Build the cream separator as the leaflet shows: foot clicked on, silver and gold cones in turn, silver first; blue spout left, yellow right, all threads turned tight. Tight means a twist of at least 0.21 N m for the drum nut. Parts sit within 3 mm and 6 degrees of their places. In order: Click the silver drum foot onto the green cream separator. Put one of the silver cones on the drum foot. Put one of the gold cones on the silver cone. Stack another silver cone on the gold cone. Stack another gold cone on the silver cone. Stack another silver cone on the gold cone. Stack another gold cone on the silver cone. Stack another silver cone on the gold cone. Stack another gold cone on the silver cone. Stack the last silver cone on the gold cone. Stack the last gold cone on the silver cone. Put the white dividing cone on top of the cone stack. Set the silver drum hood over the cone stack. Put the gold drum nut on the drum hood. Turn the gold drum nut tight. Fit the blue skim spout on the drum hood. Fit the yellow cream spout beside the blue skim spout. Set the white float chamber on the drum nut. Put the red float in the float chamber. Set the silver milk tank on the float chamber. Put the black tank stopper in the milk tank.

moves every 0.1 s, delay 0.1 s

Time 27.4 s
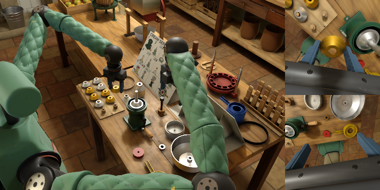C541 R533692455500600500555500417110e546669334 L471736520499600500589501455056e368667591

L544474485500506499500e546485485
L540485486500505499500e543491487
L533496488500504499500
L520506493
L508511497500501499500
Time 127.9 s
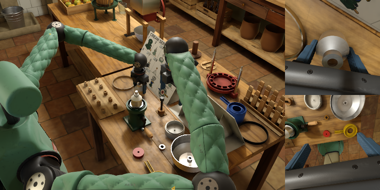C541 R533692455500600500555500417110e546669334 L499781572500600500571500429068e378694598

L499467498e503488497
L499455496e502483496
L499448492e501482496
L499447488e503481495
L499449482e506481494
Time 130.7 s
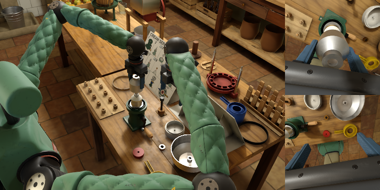C541 R533692455500600500555500417110e546669334 L495722511500600500571500429068e391659583

hold
L499505500
L500513500
L500525500
L499534500e510517504
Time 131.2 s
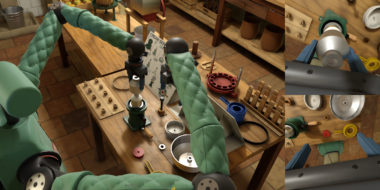C541 R533692455500600500555500417110e546669334 L495725512500600500571500429068e392660584

L498536500e510517504
L499533500e510517504
L499527500e509515504
L498521499e508513503
L498513500e506509502
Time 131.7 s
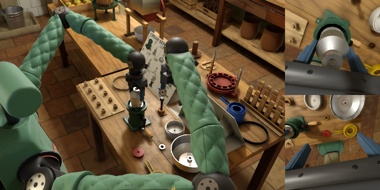C541 R533692455500600500555500417110e546669334 L495743512500600500571500429068e395668586

L499509500
hold
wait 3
L499500500500500500516
hold
hold
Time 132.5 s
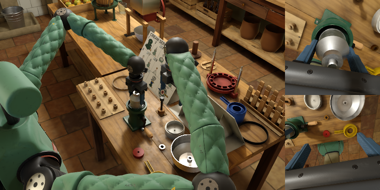C541 R533692455500600500555500417110e546669334 L495748512500600500571500429068e396670586

hold
hold
hold
R498502500500501500460 L499494500
R498508501500504500460 L499487500
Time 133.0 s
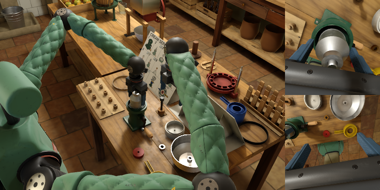C541 R533692455500600500555500416110e546669334 L495748512500600500571500429084e396670586

R498518502500509500460 L499477500
R497529503500514500460 L499466502e496489497
R496537504500517500480 L499462510e491489498
R496542505500518500500 L499464522e487494501
R496542506500519500500 L499472534e483501505
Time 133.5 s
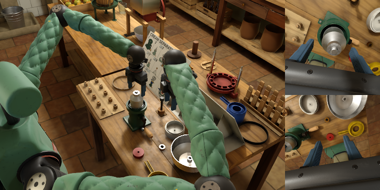C541 R532708457500600500534500406050e547673334 L495733515500600500571500429084e392665586

R496544506500520500500 L499479544e481506508
R496544506500520499500 L499485550e482510509
R496543505500519499500 L500490552e484511508
R496542504501518500500 L500494550e487511507
R496542504501519500500 L500496550e489512507
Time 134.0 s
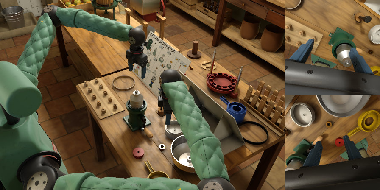C541 R530733460500600499498499400050e550679335 L496724540500600500571500429084e380667589

R497542504500519500500 L500498550e491511506
R497543505500519500500 L500501550e493513506
R497544505501520500500 L499502552e494514506
R497542504501519500500 L500503550e497511504
R496541504500518500500 L500503548e501509503
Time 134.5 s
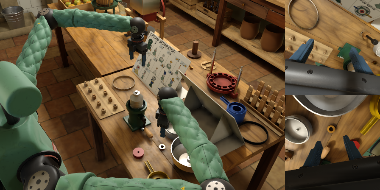C541 R529757463500600500462500408050e553687339 L496725569500600499571500429084e372673593

R496540504500518500500 L500503547e502509503
R497534503500515499500 L500503540
R499523501501511499500 L500503527
R499512500501506500500 L500501514
hold
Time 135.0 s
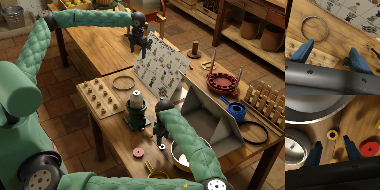C541 R528775465500600500438500422050e555695344 L496728590500600499571500429084e369677595

hold
hold
hold
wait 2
R500499499 L500498498
hold
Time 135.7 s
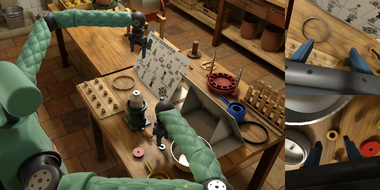C541 R528775465500600500438500422050e555696344 L496728590500600500571500429084e369677595

L500498498
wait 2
R500501499500502500500
R500505499500504500500
R500512499500505500500e502505506
R500518499500505500500
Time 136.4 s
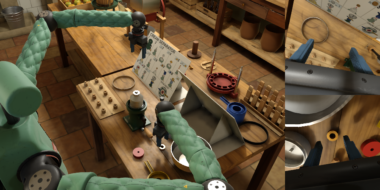C541 R528777465500600500436500424050e555696344 L496728590500600500571500429084e369677595

R499519499
R499518499
R500511499
R500505499
hold
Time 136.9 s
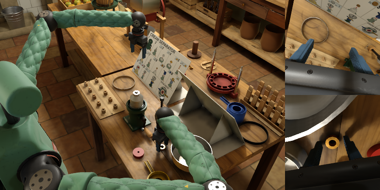C541 R528786465500600500432499426050e556700345 L496728590500600500571500429084e369677595

hold
R499499499500500500460
R499499499500500500460
R500499499500500500460
R500499499501500500466
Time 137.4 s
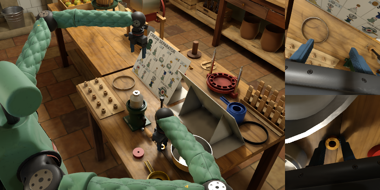C541 R528787465500600500432499426031e556700346 L496728590500600500571500429084e369677595

R500497499
R499490499
R499481500
R498466501e498485502
R496453503e497478504
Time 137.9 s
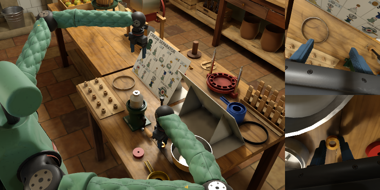C541 R528781465500600500432500426030e556699345 L496728590500600500571500429084e369677595

R493448509e497476511
R489448515499499500500
R484451521
R481453525500499500500
R479459528e497479535
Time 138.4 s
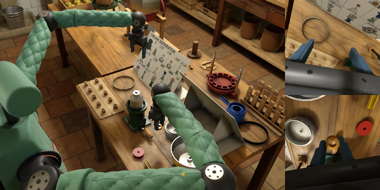C541 R522754473500600500433500426030e554685351 L496728590500600500571500429084e369677595

R477460532500498500500e495476541
R475464534
R473466536501498500500
R473471536501498500500
R473474537e491487547
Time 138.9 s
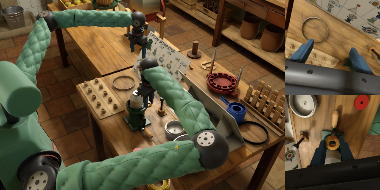C541 R509735492500600500435500424030e551672371 L496728590500600500571500429084e369677595

R471477539500498500500e488486550
R473482537e488490547
R479490527
R488497515501499500500
R495500506
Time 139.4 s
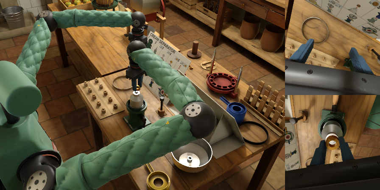C541 R496726510500600499437500422030e545665393 L496728590500600500571500429084e369677595

hold
hold
L499498499
R499499499
R500503499
